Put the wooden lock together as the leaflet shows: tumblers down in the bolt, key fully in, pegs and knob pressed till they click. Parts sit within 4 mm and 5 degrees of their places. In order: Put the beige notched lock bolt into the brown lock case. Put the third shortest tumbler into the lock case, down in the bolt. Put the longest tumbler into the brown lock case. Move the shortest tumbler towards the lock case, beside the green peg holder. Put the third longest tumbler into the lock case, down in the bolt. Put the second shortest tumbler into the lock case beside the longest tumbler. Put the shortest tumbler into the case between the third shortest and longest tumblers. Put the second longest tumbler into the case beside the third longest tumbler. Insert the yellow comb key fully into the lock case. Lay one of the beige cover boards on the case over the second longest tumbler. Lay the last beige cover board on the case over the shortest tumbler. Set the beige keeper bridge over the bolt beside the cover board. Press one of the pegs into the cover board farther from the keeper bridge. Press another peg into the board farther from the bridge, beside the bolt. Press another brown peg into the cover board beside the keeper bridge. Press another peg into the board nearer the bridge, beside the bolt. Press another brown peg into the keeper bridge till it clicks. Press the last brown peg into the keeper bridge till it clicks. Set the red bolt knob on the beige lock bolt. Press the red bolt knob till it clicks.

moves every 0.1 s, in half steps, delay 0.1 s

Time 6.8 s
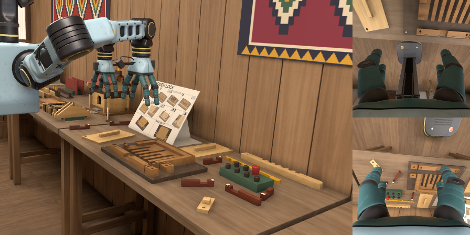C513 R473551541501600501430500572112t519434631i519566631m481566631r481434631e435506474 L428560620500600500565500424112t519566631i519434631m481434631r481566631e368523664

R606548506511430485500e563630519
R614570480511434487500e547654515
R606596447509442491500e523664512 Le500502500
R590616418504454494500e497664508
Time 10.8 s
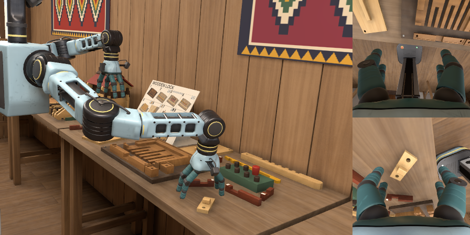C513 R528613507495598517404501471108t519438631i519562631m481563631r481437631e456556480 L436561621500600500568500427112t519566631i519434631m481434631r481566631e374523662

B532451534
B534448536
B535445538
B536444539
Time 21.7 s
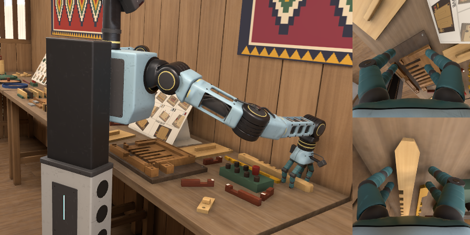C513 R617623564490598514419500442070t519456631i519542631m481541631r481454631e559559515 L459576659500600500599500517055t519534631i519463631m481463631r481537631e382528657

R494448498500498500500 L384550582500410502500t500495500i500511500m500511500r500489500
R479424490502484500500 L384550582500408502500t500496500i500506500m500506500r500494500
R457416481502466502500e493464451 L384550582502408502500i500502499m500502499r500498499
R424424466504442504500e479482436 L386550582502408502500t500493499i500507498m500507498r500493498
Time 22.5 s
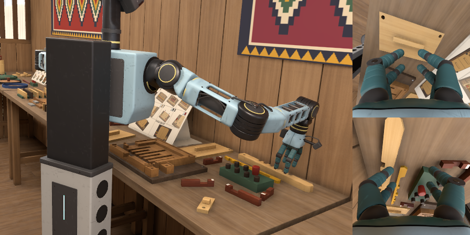C513 R603606558484598512447501415068t519458631i519542631m481542631r481457631e554556501 L422593687501600499536500593027t519521631i519478631m481478631r481522631e357534647

R378492443499396512500e460486441 L379552588502416502500
R381496447497394512500 L379554588502420502500
R385498454497394512500 L377554589502426500500
R396500468497402512500 L384552586502436500500
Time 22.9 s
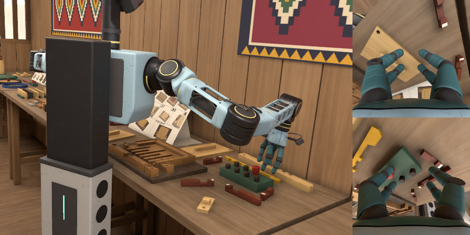C513 R583604549476597500501500400068t519458631i519542631m481542631r481457631e546556491 L403602701500600499489501599029t519522631i519477631m481477631r481522631e353536644

R413500490495414512500 L392548578502446500500
R452500521495420510500 L415538562502460502500
R492500550495420508500 L441526544504474502500
R531500572493412508500 L468514526504486502500
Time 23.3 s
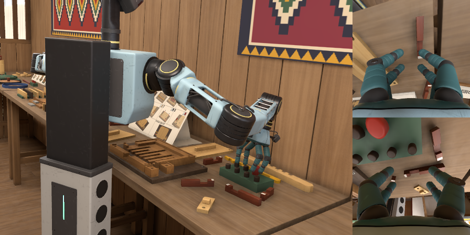C513 R568604546476596485551500414068t519458631i519542631m481542631r481457631e544555488 L385610714501600499457502590029t519522631i519477631m481477631r481522631e356539646

R554500584493404508500
R572498589494398506500 L496502504
R580498590494396504500
R585498594494398502500
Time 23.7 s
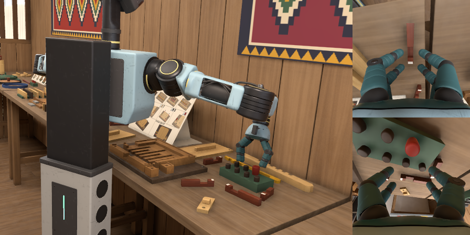C513 R575604559483594470587500451068t519458631i519542631m481542631r481457631e560539504 L381612717500600500452500588029t519522631i519477631m481477631r481522631e357540647

R587500599494398500500
R591504605494402500500e506424667
R593510607494406500500e490450660
R585518598496420498500e482470645
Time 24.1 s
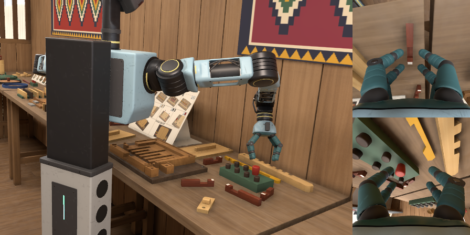C513 R590604574502592460600500506068t519458631i519542631m481542631r481457631e566519531 L381612718500600500452500588029t519522631i519477631m481477631r481522631e357540646

R572524583498434496500e479492619
R550526560500454496500e484508577
R530524534502472496500
R515516515502486498500
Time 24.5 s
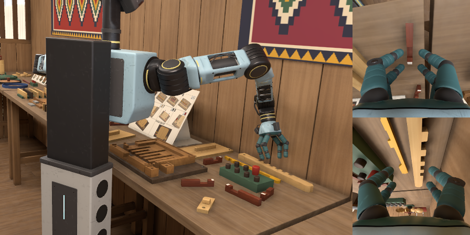C513 R603608588518590461590501544068t519458631i519542631m481542631r481457631e564516552 L381612718500600500452500588029t519522631i519477631m481477631r481522631e357540646

hold
hold
R500502498
hold
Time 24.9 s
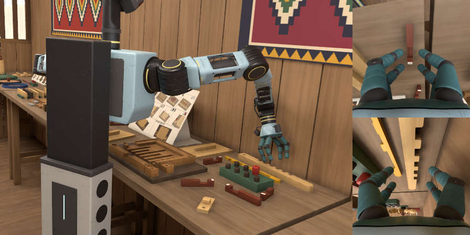C513 R605610591521591463587500549068t519458631i519542631m481542631r481457631e563518554 L381612718500600500452500588029t519522631i519477631m481477631r481522631e357540646

hold
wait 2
R502498496 L500496496
hold
hold
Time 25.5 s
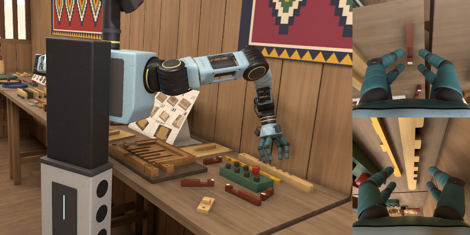C513 R605610590521591463587500549068t519458631i519542631m481542631r481457631e563518554 L381612718500600500452500588029t519522631i519477631m481477631r481522631e357540646

hold
hold
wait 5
R496490476
R493480451
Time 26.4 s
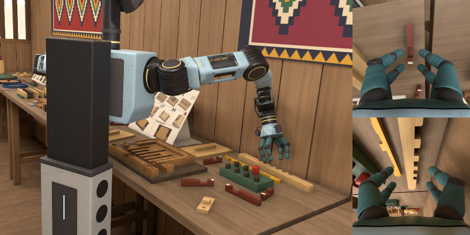C513 R605610590521591463587500549068t519458631i519542631m481542631r481457631e563518554 L381612717500600500452500588029t519522631i519477631m481477631r481522631e357540646

R490462411
R487450379
R482444364
R478446364e488494339
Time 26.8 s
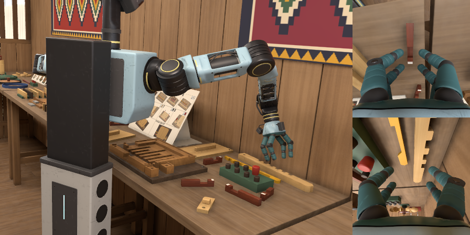C513 R604604576521591464587499549068t519458631i519542631m481542631r481457631e565513540 L381612717500600500452500588029t519522631i519477631m481477631r481522631e357540646

R478454382e479496370
R481464406
R485476437
hold
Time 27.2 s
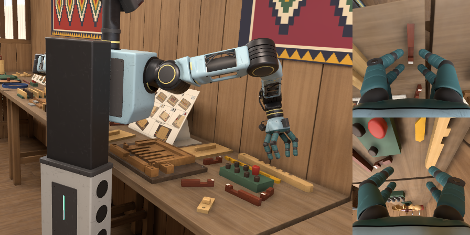C513 R601596558521591465587499550068t519458631i519542631m481542631r481457631e562511517 L381611717500600500452500588029t519522631i519477631m481477631r481522631e357540646

R495494482
hold
hold
hold
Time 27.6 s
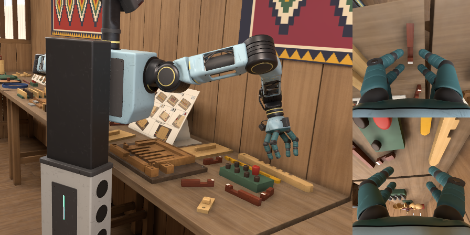C513 R600595555521591463587500549068t519458631i519542631m481542631r481457631e560509514 L381612717500600500452500588029t519522631i519477631m481477631r481522631e357540646

hold
R500498494e500506496
R505498488502504500500e501516488
R509500481502508500500e500524478
R514502475504512500500e500536470
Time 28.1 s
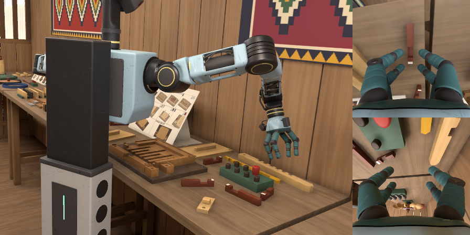C513 R601595554520591463587500549068t519458631i519542631m481542631r481457631e560510513 L381612717500600500452500588029t519522631i519477631m481477631r481522631e357540646

R514506471504514500500e500548466
R510512477504514502500e502562466
R507520488504512504500e506572476
R502524506502508506500e509580489
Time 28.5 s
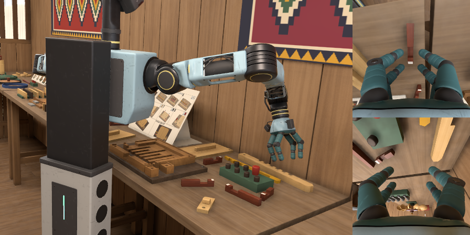C513 R603596550517592464591499542068t519458631i519542631m481542631r481457631e560516507 L381611717500600500452500588029t519522631i519477631m481477631r481522631e357540646

R498524524502502506500e514584503
R495518544500498504500
R494510562500492502500
R495498572498490500500e519568547
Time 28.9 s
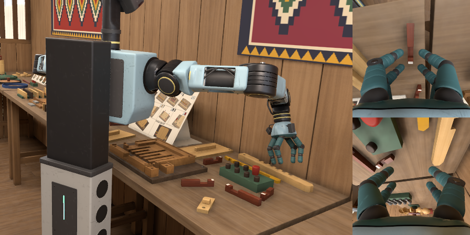C513 R603600553513593465592502540068t519458631i519542631m481542631r481457631e562529507 L381612717500600500452500588029t519522631i519477631m481477631r481522631e357540646

R497488576496488496500e518550555
R499478574496486494500e518526557
R499472566495488492500e514512553
R500470550497490492500e511506543
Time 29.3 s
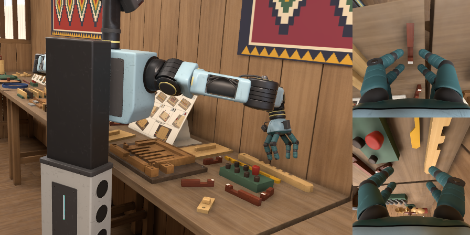C513 R603599565515592464589503545068t519458631i519542631m481542631r481457631e564538515 L381612717500600500452500588029t519522631i519477631m481477631r481522631e357539646

R502476532e508502531
R501486516498496496500
hold
hold
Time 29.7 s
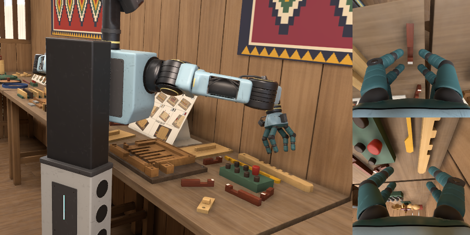C513 R603595572520591463587501549068t519458631i519542631m481542631r481457631e566538520 L381612717500600500452500588029t519522631i519477631m481477631r481522631e357540646

R498500500
hold
hold
hold
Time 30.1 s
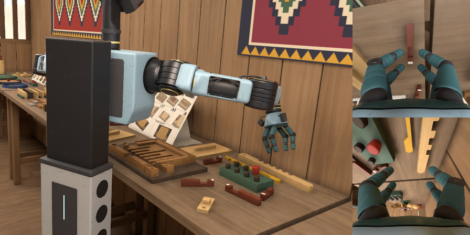C513 R603595572521590463587500549068t519458631i519542631m481542631r481457631e566538521 L381612717500600500452500588029t519522631i519477631m481477631r481522631e357540646

R501510510t500505500i500495500m500495500r500505500
R504524528m500490500r500510500
R508546553502500500500t500505500i500495500m500495500r500505500
R509562573t500505500i500495500m500495500r500505500
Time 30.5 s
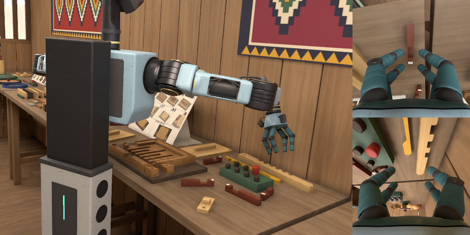C513 R603597575521590463587500549061t519462631i519539631m481537631r481463631e566539522 L381611717500600500452500588029t519522631i519477631m481477631r481522631e357540646

R509564575t500505500i500495500m500496500r500504500
R507558569t500501500i500499500m500499500r500501500
R505542548t500507499i500489498m500489498r500511498
R502526530t500502500i500497500m500498500r500502500
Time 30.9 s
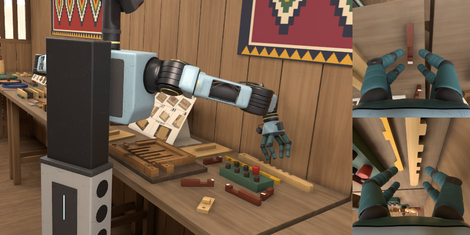C513 R605608587520591463587501549053t519466631i519535631m481534631r481466631e566545535 L381612718500600500452500588029t519522631i519477631m481477631r481522631e357540646

R501514514t500507499i500490498m500490498r500510498
Rt500499501i500502501m500503501r500497501
hold
R500500500m500505501
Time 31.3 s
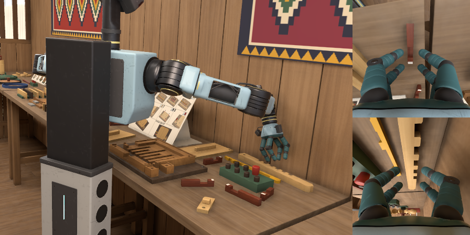C513 R605610590521591463587500549042t519470631i519529630m481528630r481472631e566547539 L381612717500600500452500588029t519522631i519477631m481477631r481522631e356540646

Rt500498500
Rr500499500
R498506498
R498520500500498500500
R498534500
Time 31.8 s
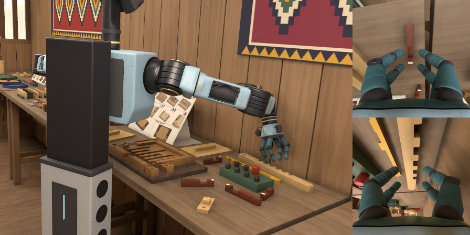C513 R605610590521591464587500549048t519468631i519531631m481532631r481468631e566547540 L381612717500600500452500588029t519522631i519477631m481477631r481522631e357540646

R498540500
R498538498
R498534498
R498524498
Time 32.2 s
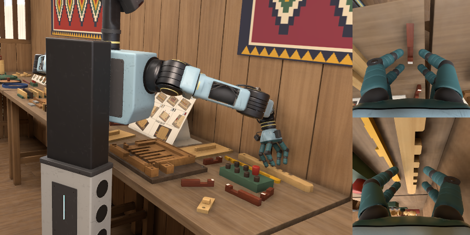C513 R605616590521591463587500550048t519468631i519532631m481532631r481468631e565549541 L381612717500600500452500588029t519522631i519477631m481477631r481522631e357540646

R500514498
hold
hold
hold
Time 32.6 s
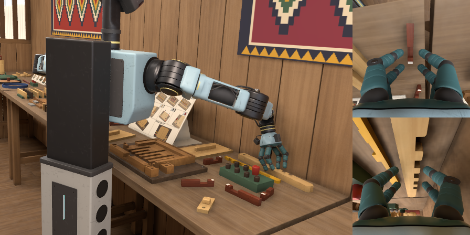C513 R605620590521591463587500550048t519468631i519532631m481532631r481468631e565551541 L381612717500600500452500588029t519522631i519477631m481477631r481522631e357540646

hold
R498500498t500512500i500488500m500488500r500512500
hold
Rt500503499i500495499m500495499r500505499
R500500498t500512496i500480493m500480493r500520493
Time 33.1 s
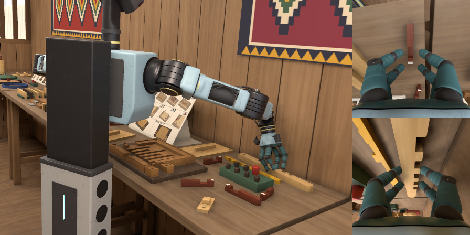C513 R605620590521591464587500550032t519476632i519524632m481523631r481477631e565551541 L381612717500600500452500588029t519522631i519477631m481477631r481522631e357540646

Rt500521491i500468485m500470486r500530486
Rt500528488i500460478m500463479r500537479
Rm500476485r500525485
Rt500526490i500462480m500483490r500518490
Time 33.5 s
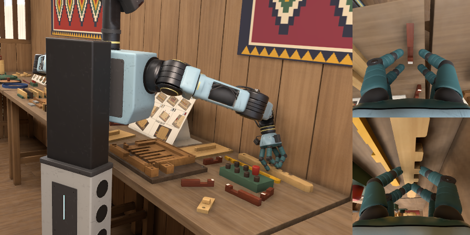C513 R605620590521591464587500550029t519478630i519522631m481505625r481495625e565551541 L381612717500600500452500588029t519522631i519477631m481477631r481522631e357540646

Rt500523491i500465483m500485492r500515492
R498494498t500522492i500467484m500487493r500513493
R498472498t500520493i500469486m500489495r500511494
R492446497t500519494i500470488m500490496r500510496
R468420498502498500500t499518494i500472488m500492496r500508496
R436408499t499517495i500473490m500493497r500507497
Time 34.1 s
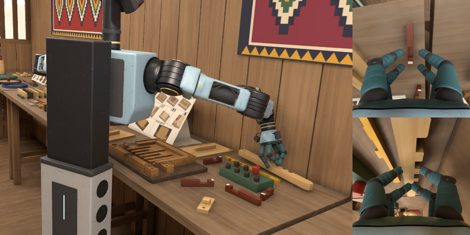C513 R605615590521591464587500550029t519478630i519523631m481506626r481494626e565550540 L381612717500600500452500588029t519522631i519477631m481477631r481522631e357540646

R394416500t500515495i500475490m500494497r500506497
R359434502498498502500t500514496i500477491m500496498r500504498
R335458502498496502500t500513496i500478492m500498499r500503499
R323476503t500512497i500479493r500502499
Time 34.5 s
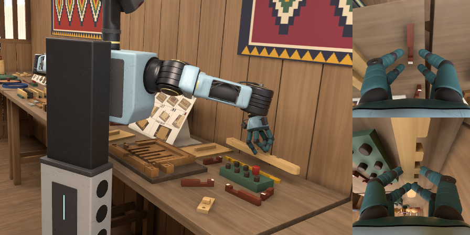C513 R588603591522591465586499552030t519478630i519523631m481506626r481494626e566545534 L381612717500600500452500588029t519522631i519477631m481477631r481522631e357540646

R319488503498496502500i500480493m500499499r500501499e499508520
R317494503t500512497m500499500r500501500e499502540
R317498503500496502500i500481494e498492560
R317498501500496502500t500511497r500501500e496480578
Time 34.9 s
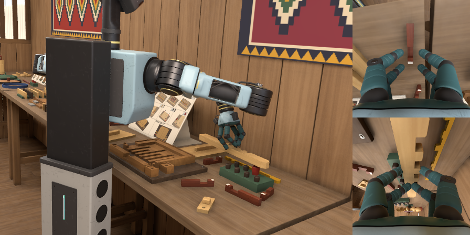C513 R559601592524591465584499554030t519477631i519523631m481507626r481493626e566546536 L381612717500600500452500588029t519522631i519477631m481477631r481522631e357540646

R315498501500496502500i500482494m500499500e491472598
R315498501498496504500t500510497m500501500r500499500e479464621
R317498501498496504500i500483494e464454638
R320498499i500484495m500501500e445446648
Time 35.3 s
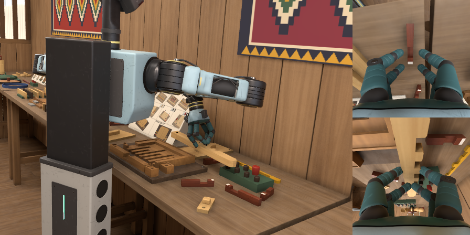C513 R529601593524591466582499557030t519477631i519523631m481508627r481492627e565542551 L381612717500600500452500588029t519522631i519477631m481477631r481522631e357540646

R320498499500498502500e425454651
R320498499500498502500i500482495r500501500e405466648
R320500499500496502500t500511497i500482494m500499499e390488636
R324500499i500481494r500501499e377504621
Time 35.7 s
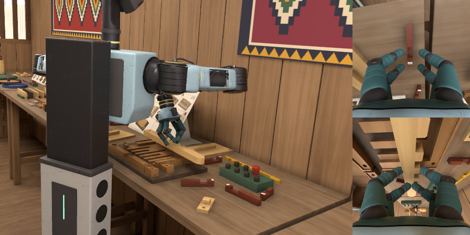C513 R499601594525591466581499558030t519477631i519523631m481508627r481492627e554535575 L381612718500600500452500588029t519522631i519477631m481477631r481522631e357540646

R342502499m500499500
R366506498i500482494
R404508497
R436510497
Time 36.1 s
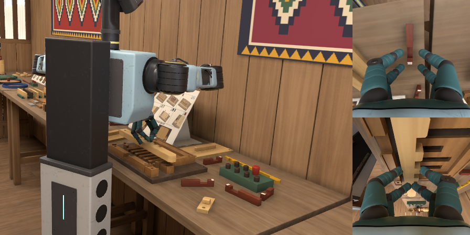C513 R475601594526590466580499559030t519477631i519523631m481508627r481493626e535537593 L381612718500600500452500588029t519522631i519477631m481477631r481522631e356540646

R464512497
R482512497
R494508498500498502500
hold
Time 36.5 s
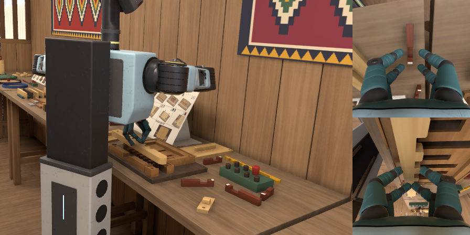C513 R468603594525591466581500559030t519477631i519523631m481508627r481493626e528539597 L381612717500600500452500588029t519522631i519477631m481477631r481522631e356540646

hold
hold
R496508496509500489500
R492516493516500477500
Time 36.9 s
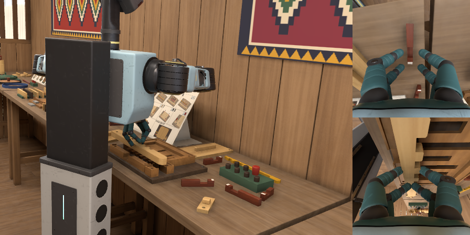C513 R468604594525591466580500560030t519477631i519523631m481508627r481493626e528539597 L381612717500600500452500588029t519522631i519477631m481477631r481522631e356540646

R490522493518500473500
R492522493516500477500
R496518496
R498512496
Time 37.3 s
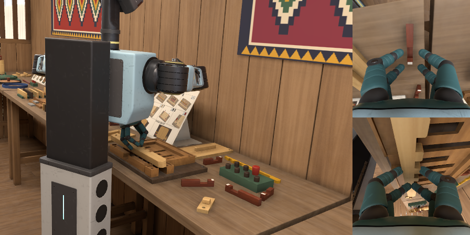C513 R467607594538589474579484559030t519477631i519523631m481508627r481493626e521539600 L381612718500600500452500588029t519522631i519477631m481477631r481522631e356540646

R498506496
R496502494
R495500492
R495502492
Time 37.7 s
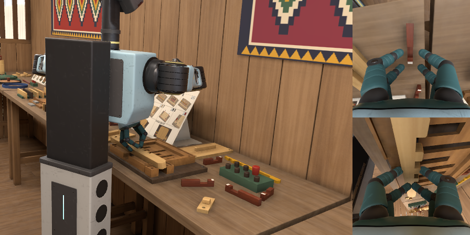C513 R467609594539589475579482559030t519477631i519523631m481508627r481493626e519539600 L381612718500600500452500588029t519522631i519477631m481477631r481522631e357540646

R498502496496500506500
R502506498491500513500t500509498i499482494r500500501 L500500496
R506510502487500519500t500508498i499482494m500501500r500499501 L499512492
R508516503487498519500t500507498r500498501 L497528488
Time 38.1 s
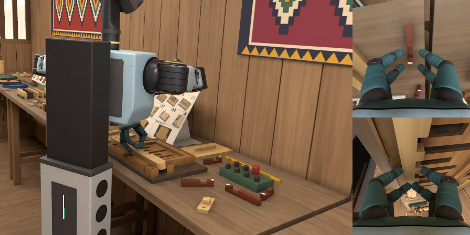C513 R467609593536589473579486559030t519478631i519524631m481508627r481492627e519540600 L381612718500600500452500588029t519522631i519477631m481477631r481522631e356540646

R508520503487498517500i499483495m500502501 L497538486
R506522502491500513500t500506498i499484495m500503501r500498501 L499540490
R504520500493500510500m500502501 L500536494
R502516498t500508498i499483495m500500499r500501500 L500530496
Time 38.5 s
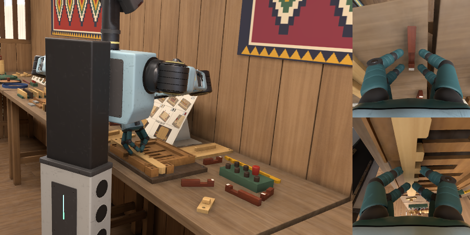C513 R468613594528590467580497560031t519477631i519524631m481510627r481491627e524542598 L380618716500600500452500588029t519522631i519477631m481477631r481522631e356541646

R502510498t500510498i499481494m500497499r500503499 L500518496500498500500
Rt500511497i499480493m500496498r500504498
Ri499480493
Ri499481494m500499500r500501500
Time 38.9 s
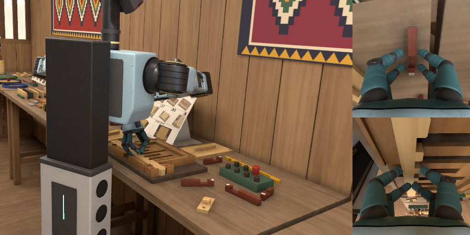C513 R468615594527590466580499560030t519477631i519523631m481507626r481493626e525544597 L380621716500600500451500587029t519522631i519477631m481477631r481522631e357543646

Rt500510497i499483494m500501500r500499500
Rt500509498i499483495m500502501r500498501
Ri499484495
R500500498t500506499i499488497 Lt500494500i500506500m500506500r500494500
Rt500502499i500496499m500499500r500501500 L502498500t500495499i500506499m500506499r500495499
R500502498t500499500i500501500m500500499r500500499 L504500502t500487496i500520493m500520493r500480493
Rt500497500i500503500m500502500r500497500 Lt500495500i500505500m500505500r500495500
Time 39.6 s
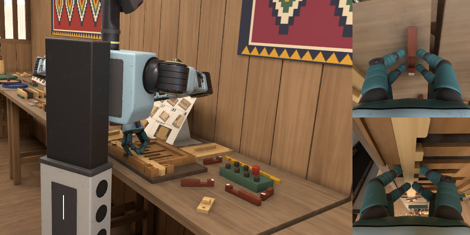C513 R468615594527590466580499560032t519476631i519524631m481509627r481492627e525544597 L380622716500600500451500587020t519518631i519482631m481482631r481518631e357543646

Rt500495500i500505500m500505500r500495500 Li500503501m500503501r500497501
Rt500486499i500514499m500521503r500479503 Lt500492497i500512495m500513495r500487495
R502496498t500490500i500516500m500522504r500478504 Lt500481489i500530482m500531482r500470482
R502478498t500495500i500515499m500519503r500481503 Lt500473482i500540469m500540469r500460469
